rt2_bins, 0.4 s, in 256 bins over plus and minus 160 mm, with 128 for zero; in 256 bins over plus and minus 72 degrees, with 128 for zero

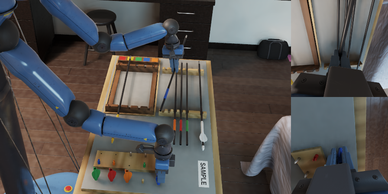R 615 -262 57, 0 0 -100, 1 -100 0, 17. L 645 323 174, 15 -3 -99, 98 -16 15, 8. Base. Camera 626 -1285 1229, -6 79 -61, 100 9 1

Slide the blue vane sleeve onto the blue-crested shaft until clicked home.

0 128 128 131 128 128 128 255 128 128 128 128 128 128 255 128 128 128
